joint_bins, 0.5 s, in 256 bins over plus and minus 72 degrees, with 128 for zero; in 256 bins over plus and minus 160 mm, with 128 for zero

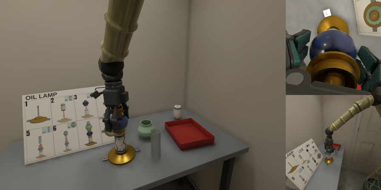R joints 131 -18 4 83 12 -47 135, 839 -3 158, 0 0 -100, 80 -61 0, 93. Torso joints 561. Base. Camera 352 82 422, 88 -36 -30, -39 -92 -5

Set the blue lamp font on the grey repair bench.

128 131 131 128 122 128 123 171 128 128 128 128
